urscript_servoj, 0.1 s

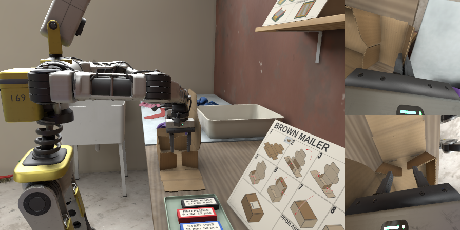R joints 89 10 -105 77 91 -75 -16, 476 -7 86, 1 -1 -100, -99 12 -1, 54. L joints 88 50 -113 74 114 -62 9, 501 295 52, -2 -29 -96, 10 95 -29, 2. Torso joints 477. Base. Camera 227 -1051 484, 20 95 -23, 98 -20 0
servoj([1.5451, 0.1711, -1.8298, 1.3400, 1.5938, -1.3085, -0.2802]) # right
rq_move(131) # right
servoj([1.5350, 0.8713, -1.9672, 1.2860, 1.9865, -1.0874, 0.1625]) # left
rq_move(250) # left
set_torso([0.477])
set_base([0.000, 0.000, 0.0000])

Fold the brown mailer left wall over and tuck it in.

servoj([1.5280, 0.1668, -1.8350, 1.3281, 1.5968, -1.2993, -0.2925]) # right
rq_move(133) # right
servoj([1.5417, 0.8691, -1.9659, 1.2940, 1.9878, -1.0910, 0.1718]) # left
rq_move(255) # left
set_base([0.000, 0.000, -0.0002])
